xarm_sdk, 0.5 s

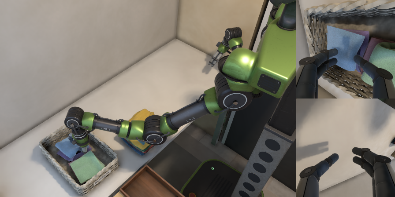R 429 -373 937, 22 48 -85, -25 87 43, 30, tips 0 -24 146, 12 23 147, -12 23 147. L 621 580 916, 48 -3 -88, -87 10 -48, 35, tips 0 26 146, 12 -25 147, -12 -25 146. Base. Camera -140 978 2050, 44 -54 -72, -77 -64 1
right.set_servo_cartesian([428.7, -373.1, 937.0, 153.1, 18.4, -172.9])
right.set_gripper_position(201)
right.move_thumb(0.0, -24.1, 145.7)
right.move_index(11.5, 22.8, 146.5)
right.move_middle(-11.5, 22.9, 146.7)
left.set_servo_cartesian([621.3, 579.6, 916.1, -151.4, 1.1, -95.9])
left.set_gripper_position(233)
left.move_thumb(0.0, 26.4, 145.7)
left.move_index(11.5, -25.0, 146.8)
left.move_middle(-11.5, -25.4, 146.5)
base.move(0.0, 0.0, 0.0)

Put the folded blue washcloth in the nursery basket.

right.set_servo_cartesian([428.9, -373.0, 937.0, 153.1, 18.5, -172.9])
right.move_index(11.5, 22.9, 146.5)
right.move_middle(-11.5, 23.4, 146.7)
left.set_servo_cartesian([630.8, 577.6, 959.2, -140.9, 2.1, -94.8])
left.move_thumb(0.0, 26.1, 145.7)
left.move_index(11.5, -25.1, 146.7)
left.move_middle(-11.5, -25.5, 146.4)
base.move(0.0, -0.1, 0.0)
